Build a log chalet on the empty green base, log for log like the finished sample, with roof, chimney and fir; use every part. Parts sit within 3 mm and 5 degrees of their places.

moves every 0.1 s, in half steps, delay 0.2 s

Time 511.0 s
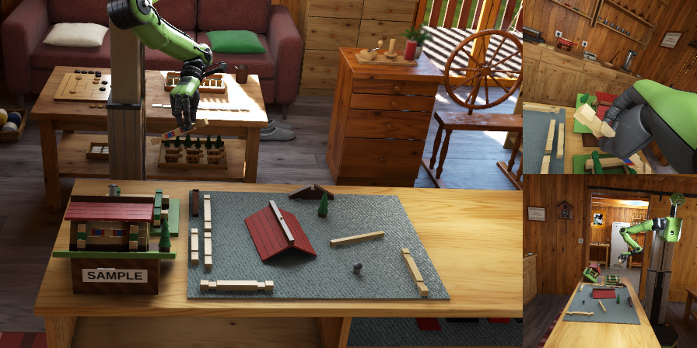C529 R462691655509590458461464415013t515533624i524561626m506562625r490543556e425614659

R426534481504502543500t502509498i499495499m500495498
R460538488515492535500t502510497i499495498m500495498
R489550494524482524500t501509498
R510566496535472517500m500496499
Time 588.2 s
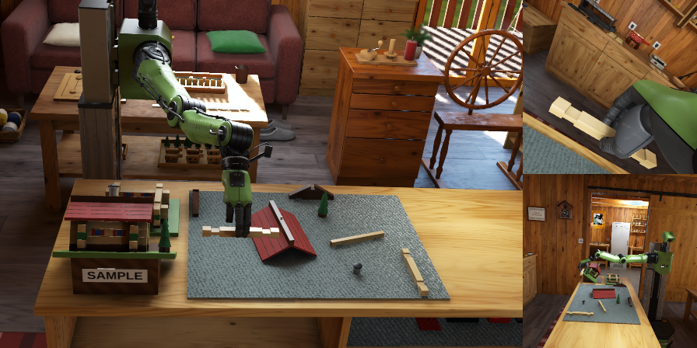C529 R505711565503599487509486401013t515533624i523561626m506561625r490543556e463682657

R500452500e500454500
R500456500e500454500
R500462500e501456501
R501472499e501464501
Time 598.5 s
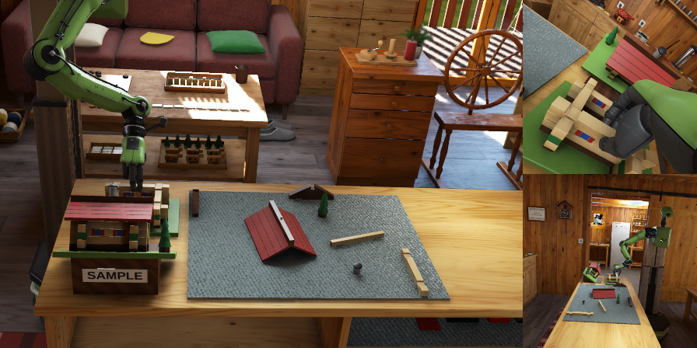C529 R430737648502599487506487401013t515533624i524560625m507561625r490543556e367654661

Rt500498500i500502500m500502500
Rt500497500i500503500m500503500
Rt500497500i500503500m500504500
hold
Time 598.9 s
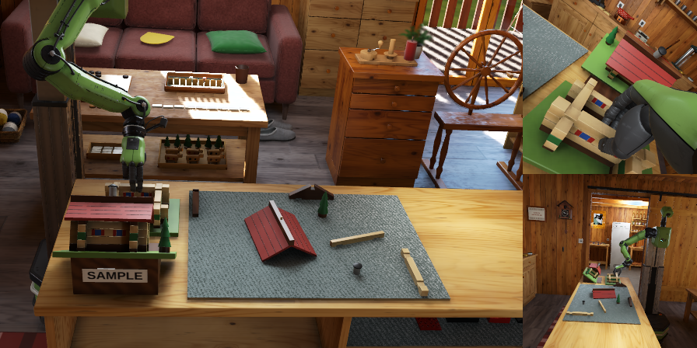C529 R430737648502599487506487401017t515531624i524562625m507563625r490543556e367654661

Ri500502500m500501500r500499503
Rr500499505
R501490501499500499500t500497500i500503500m500502500r500499505
R500472503496500498500r500499506
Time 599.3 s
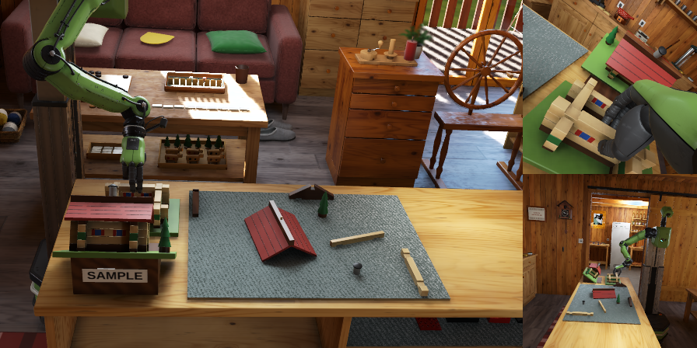C529 R430738648502599487506487401022t515528624i524565625m507566625r490542557e367654661

R507458496490502498500t500498500r500499505
R518454484485504498500r500499504
R536454462482506495500
R557452435478510493500
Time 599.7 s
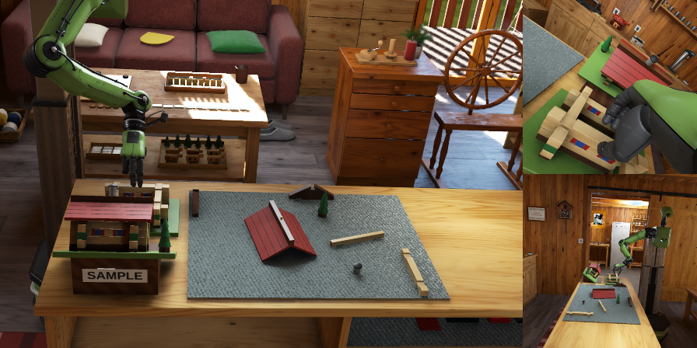C529 R430733648503599483505483402027t515526624i524567625m507568625r490541564e369650658

R571450417475516490500r500500501
R574444409475520487500
R570438407477524486500
R563430405478526485500
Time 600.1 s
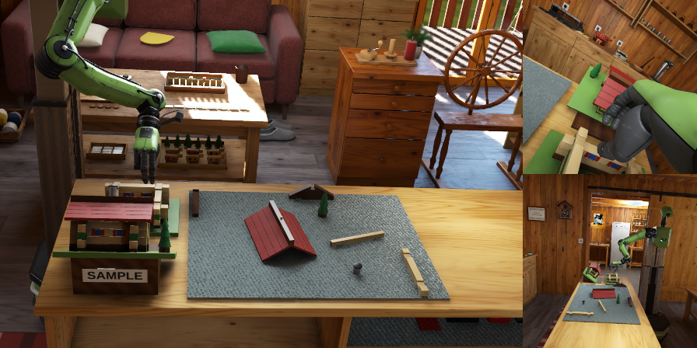C529 R443721633506594466495467406027t515526624i524567625m507568625r490540566e377649656

R554424405480528483500
R547418403481532482500
R540412404484534482500
R527408405485538481500
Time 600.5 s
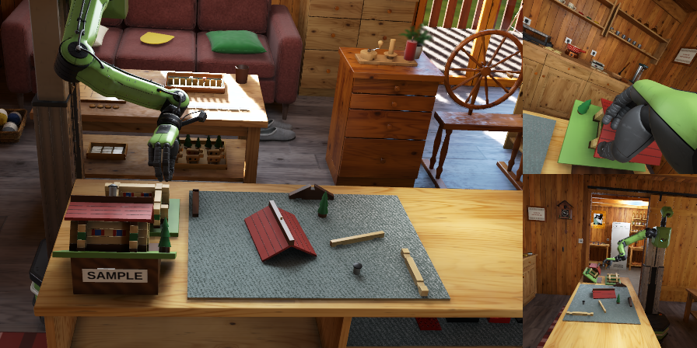C529 R456707612508587451473455415027t515526624i524567625m507568625r490540566e389650655

R513406407490542480500
R500404408494544478500
R487406414498546477500
R470414425503548476500
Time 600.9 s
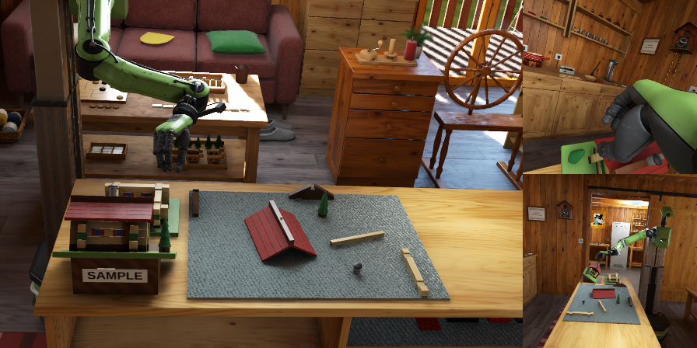C529 R462687592504582443444455431027t515526624i524567625m507568625r490540566e401648655

R459426437507548478500
R451440449512546478500
R446458465517544477500
R446470476520542477500
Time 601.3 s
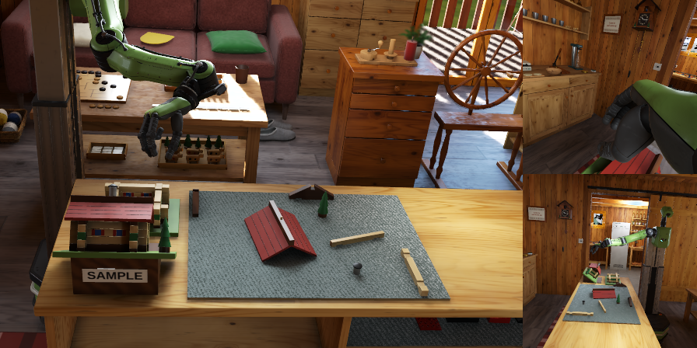C529 R456672578499583445420466451027t515526624i524567625m507568625r490540566e413641655

R450484489522538480500
R453494499524532481500
R463502507522526483500
R471504510519520485500
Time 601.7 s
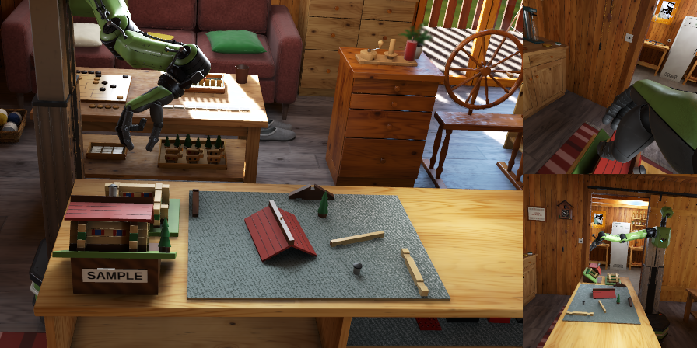C529 R444666573498592461403489477027t515526624i524567625m507568625r490540566e421632654

R482504510515514489500
R493502507
hold
R499500501
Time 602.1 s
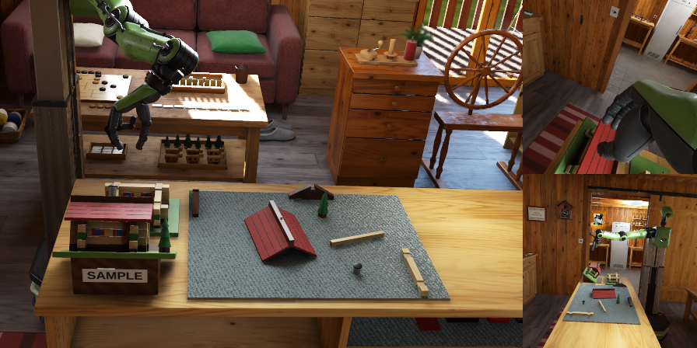C529 R439667575503596473401500489027t515526624i524567625m507568625r490540566e423625654

hold
R499500501500500500500 B501500500
B506500500
B512500500
B519500500
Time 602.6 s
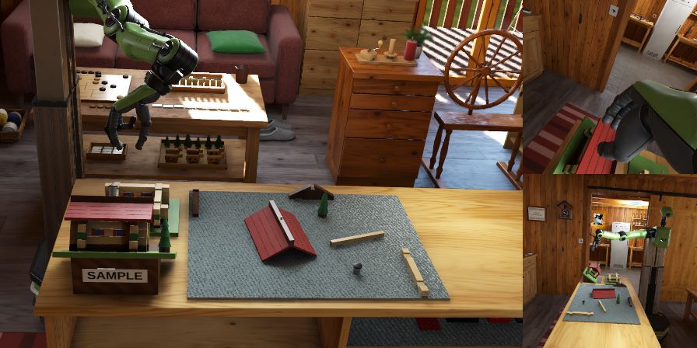C529 R439667575503596473401500490027t515526624i524567625m507568625r490540566e423625654

B526500500
B532500500
B538500500
B543500500
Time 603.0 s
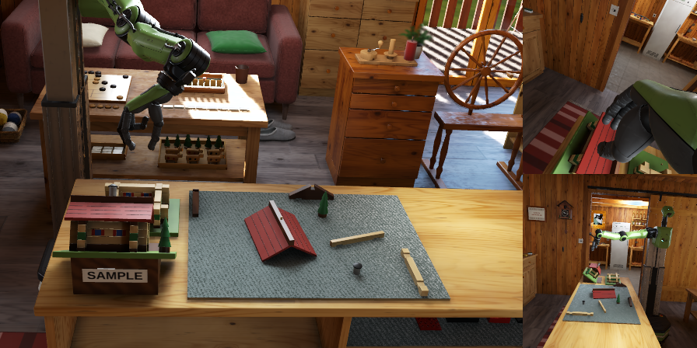C529 R448667576503596473401500490027t515526624i524567625m507568625r490540566e431625654

B549500500
B554500499
B559500499
B562500499
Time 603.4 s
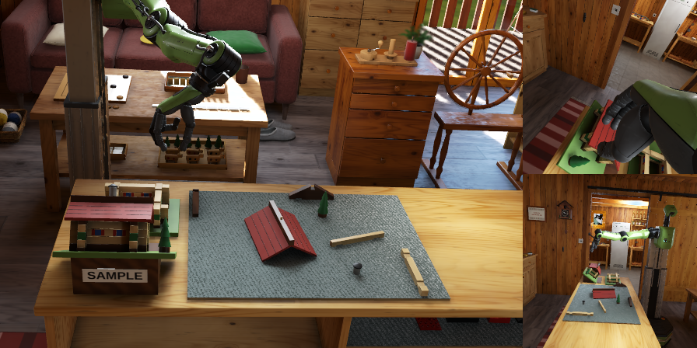C529 R466667578503596473401500490027t515526624i524567625m507568625r490540566e448625656

B566500500
B569500500
B571500500
B573500499
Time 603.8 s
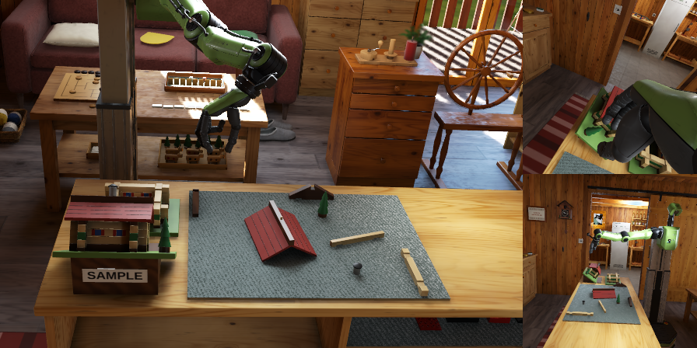C529 R493667580503596473401500490027t515526624i524567625m507568625r490540566e474625658

B575500499
B576500499
B576500500
B576500500
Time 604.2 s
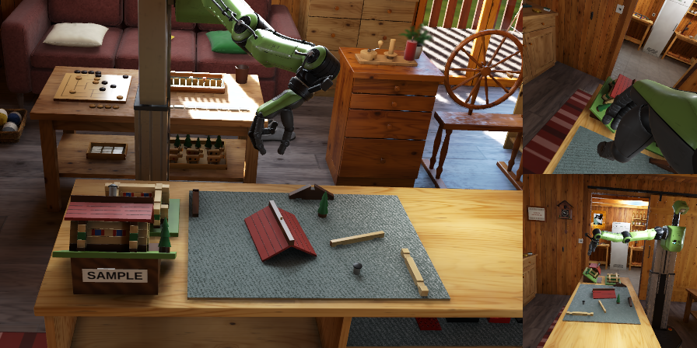C529 R523667583503596473400500490027t515526624i524567625m507568625r490540566e504625661

B575500500
B572500499
B570500499
B568500499
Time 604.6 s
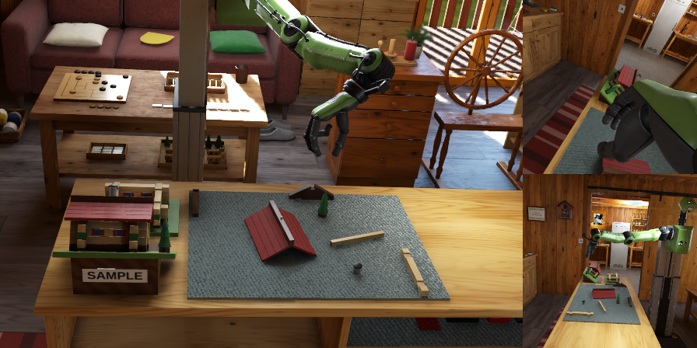C529 R555667585502596473400500490027t515526624i524567625m507568625r490540566e536625664

B565500500
B561500500
B556500500
B551500499
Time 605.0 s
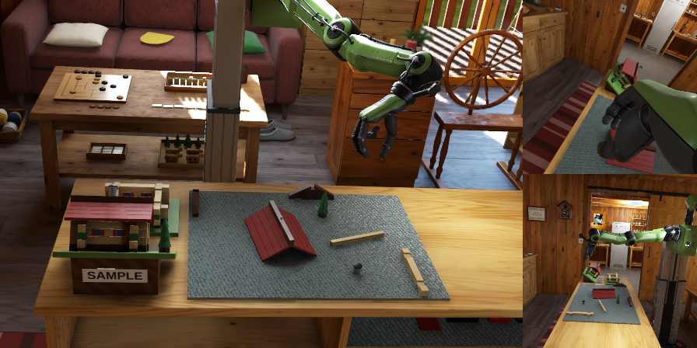C529 R580667587502596473400500490027t515526624i524567625m507568625r490540566e564625666

B547500499
B542500500
B535500500
B529500500
